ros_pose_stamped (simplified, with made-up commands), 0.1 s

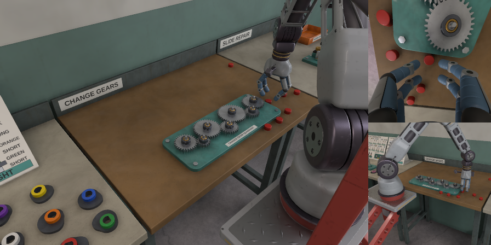R 639 -365 38, 1 0 -100, 98 20 1, 36, tips 19 -26 146, 18 26 147, -18 26 146, -18 -25 146. Base. Camera 169 477 608, 60 -50 -62, -64 -76 0
pose: {position: {x: 0.6388, y: -0.3649, z: 0.0377}, orientation: {x: 0.633, y: 0.774, z: 0.001, w: 0.003}}
gripper: {position: 0.0362}
thumb: {thumb_x: 0.0188, thumb_y: -0.0261, thumb_z: 0.1463}
index: {index_x: 0.0184, index_y: 0.0261, index_z: 0.1466}
middle: {middle_x: -0.0184, middle_y: 0.0256, middle_z: 0.1464}
ring: {ring_x: -0.0184, ring_y: -0.0253, ring_z: 0.1463}
base: {forward: 0.0000, left: 0.0000, turn_left: 0.000}

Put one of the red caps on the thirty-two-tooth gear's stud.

pose: {position: {x: 0.6385, y: -0.3650, z: 0.0351}, orientation: {x: 0.636, y: 0.772, z: 0.001, w: 0.003}}
index: {index_x: 0.0184, index_y: 0.0266, index_z: 0.1465}
ring: {ring_x: -0.0184, ring_y: -0.0252, ring_z: 0.1460}
base: {forward: 0.0000, left: 0.0001, turn_left: 0.000}
